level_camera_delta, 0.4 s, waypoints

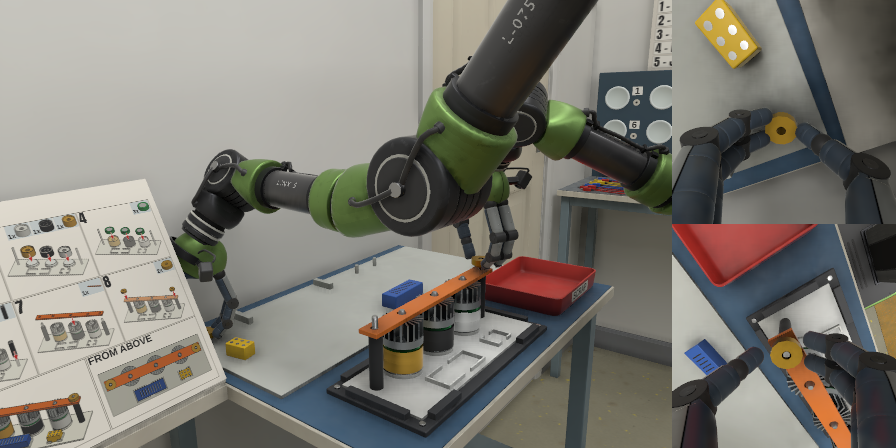R 221 265 836, 0 100 0, 42 0 -91, 36, tips 0 -27 145, 12 25 146, -12 26 146. L -217 354 790, 1 100 0, -95 1 -32, 21, tips 0 19 145, 12 -19 146, -12 -19 146. Base. Camera 375, -1 24 97, 100 4 0

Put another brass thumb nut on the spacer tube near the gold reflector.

R500396500500500500499t500500500i500500500m500500500 L500396500500500500485t500491497i500509497m500507498 B500500500
